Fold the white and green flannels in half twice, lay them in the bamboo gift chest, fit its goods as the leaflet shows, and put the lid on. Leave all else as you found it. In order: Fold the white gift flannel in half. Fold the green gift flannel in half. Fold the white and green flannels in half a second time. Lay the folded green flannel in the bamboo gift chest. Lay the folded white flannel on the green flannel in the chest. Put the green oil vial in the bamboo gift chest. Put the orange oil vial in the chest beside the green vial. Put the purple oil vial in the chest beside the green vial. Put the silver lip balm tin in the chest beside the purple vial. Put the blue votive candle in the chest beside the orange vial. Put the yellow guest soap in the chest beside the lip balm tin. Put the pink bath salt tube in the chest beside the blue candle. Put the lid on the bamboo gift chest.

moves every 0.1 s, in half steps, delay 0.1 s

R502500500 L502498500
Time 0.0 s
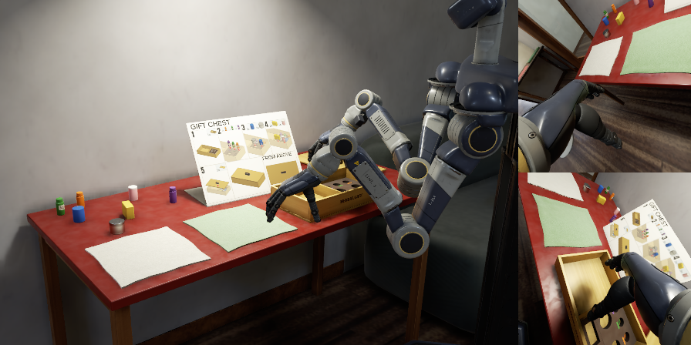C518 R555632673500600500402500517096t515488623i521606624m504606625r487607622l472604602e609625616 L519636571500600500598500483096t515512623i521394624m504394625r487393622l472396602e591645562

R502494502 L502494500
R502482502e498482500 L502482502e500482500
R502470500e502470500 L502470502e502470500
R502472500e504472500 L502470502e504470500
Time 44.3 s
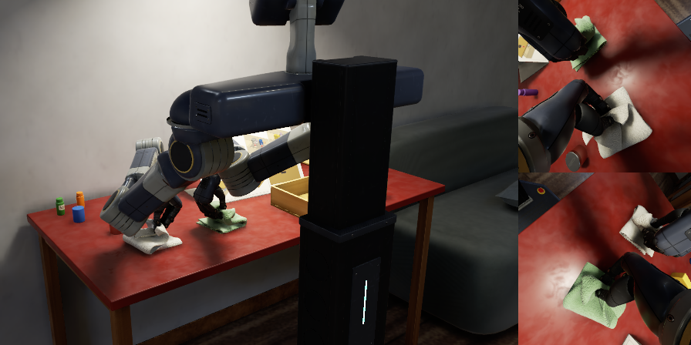C518 R465663635532590529434544439003t516529625i521547624m508548626r487547622l472549610e485605567 L426663611468590470435456438002t516471624i521453624m505455625r488453622l473451609e421619537

hold
hold
hold
L502500500
hold
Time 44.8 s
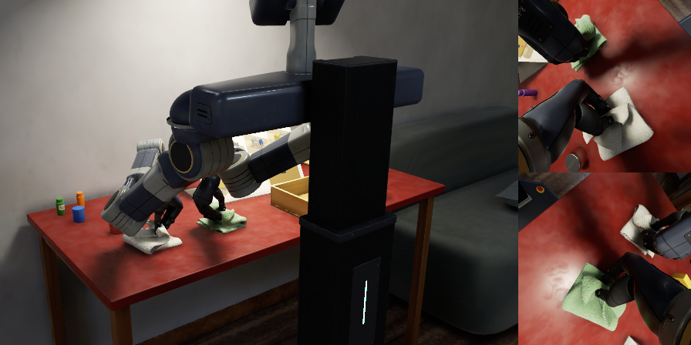C518 R465663634532590529434543439003t516529625i521547624m508548626r487547622l472549610e485606566 L426663611469590470435457438001t516471624i521453624m505455625r488453622l473451609e421619537

R504500502
hold
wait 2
R500500498t503533487i498486493m497492495r500502501l499502500 L502498500t503472490i499514494m500505497r500497501l499498501
Rt500512498i501508502m497508501r499514503l495518503 L504498502t500492499i501492502m498485503r499486503l495485503
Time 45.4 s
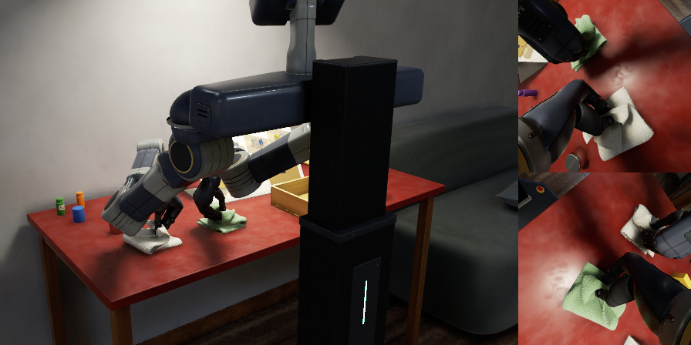C518 R465663635532590529434543439003t516529625i521547624m508548626r487547622l472549610e485606566 L426663611469590471435457438002t516471624i520453624m505455625r488453622l473451609e421619537

R500498498496500504500t500481502i501539504m498535503r498541503l497539500 L504498502504500498500t500520503i501461504m499463504r498459503l495464501
R502498498493500509500t500467500i501549501m499545500r499549500l500544495 L502498500507500493500t500534501i501449501m499453501r498452500l499458496
R502498500493500509500t500462499i499540499m499544497r501536497l503529494 L502498500509500491500t500536500i500457498m500458497r501465498l504466493
R500496498491500511500t500475497i498522496m499524496l502513496 L502496500509500489500t500523497i500478496m501477496r502485497
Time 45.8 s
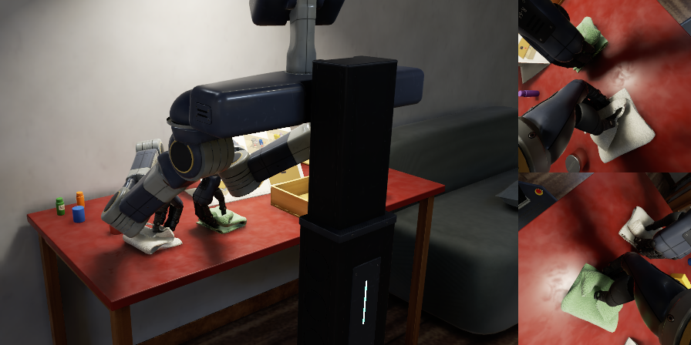C518 R465663634529592527433539438048t515516627i523580629m505577629r486583626l468584611e485606567 L427663612471592473433460437049t515485627i521420629m503422629r485417626l467418611e421620536

R500490496485500515500t499489498m500510498r501507498l502508497 L504490502514500483500t500510498i500493498r502493498l502490496
R500482496480500520500t499497499e493478529 L506478503522500478500r501495498l501494497
R502466500480500522500i500503499e489468535 L502458498526500475500t500501500m500499500l500496498
R504454502480500522500 L491448489524500474500
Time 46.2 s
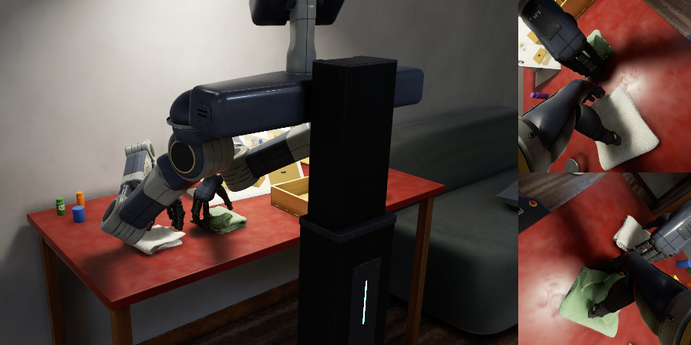C518 R464661633516598515428522434092t515492624i520597627m504601625r487601622l472600605e483601573 L428660613485598487429480433094t515508624i521399625m504399625r488399622l472400605e421624530

R506452503482500520500 L467458473522500476500
R511458509484500518500 L444478457522500478500
R527480530483500516500 L431496448520500478500
R543502552485500515500 L429512449516500480500
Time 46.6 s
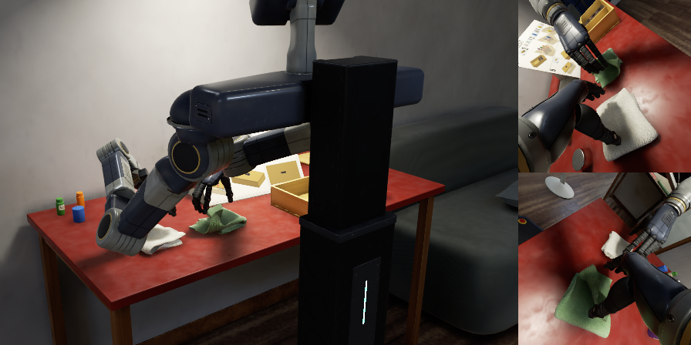C518 R465652634503600503427504432092t515492624i521598627m504601625r487602622l472600605e482597579 L421652608502600503427503431094t515507624i521399625m504399625r488398621l472399604e421627522

R555516569485500515500e534496599 L444524463511500489500
R557518571485500515500 L467528475505500493500
R545522554489500511500 L487516487
R531526531493500507500 L498504496
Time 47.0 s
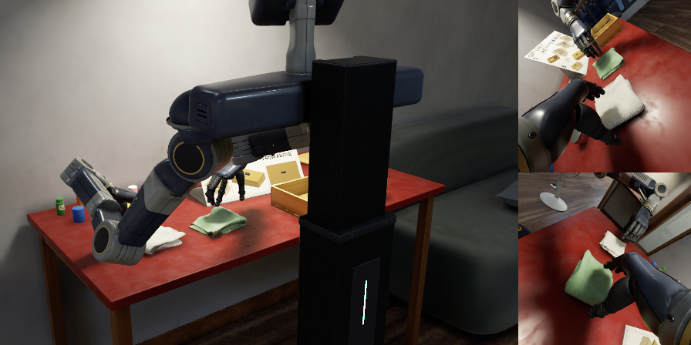C518 R475654648491599491427487432092t515492624i521598627m504601625r487602622l472600605e489596599 L409657600513598512429517432094t515507624i521399625m504399625r488398621l472399604e421629516

R513516513
R504504502500500502500
R502500498
hold
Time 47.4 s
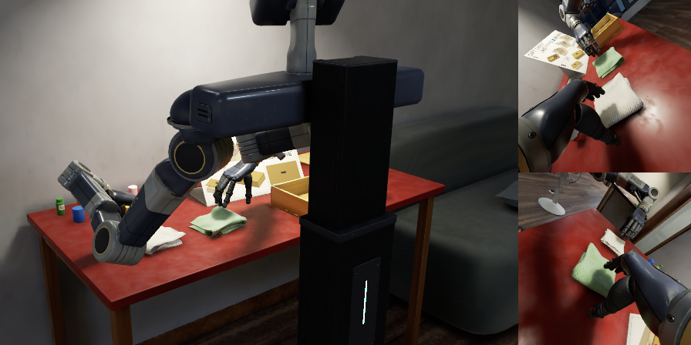C518 R478658652487598488428482433092t515492624i521598627m504601625r487602622l472600605e494598606 L408658599513598512429517432094t515507624i521399625m504399625r488398621l472399604e421629516

R500498498 L504496500
R489492487 L515490505
R478486476 L523488508
R478496476 L521498506
